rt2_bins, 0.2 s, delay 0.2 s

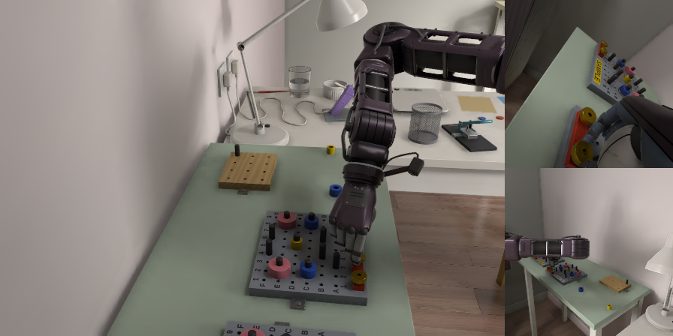R 371 19 40, 0 0 -100, 22 98 0, 5, tips 5 28 103, 14 54 104, 5 38 53, -9 36 47, -18 35 43. Base. Camera 403 672 538, 18 -87 -47, -98 -19 -3

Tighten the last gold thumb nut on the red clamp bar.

0 128 128 128 127 126 118 255 129 128 128 128 129 129 128 128 128 128 128 128 128 128 128 128 128 128
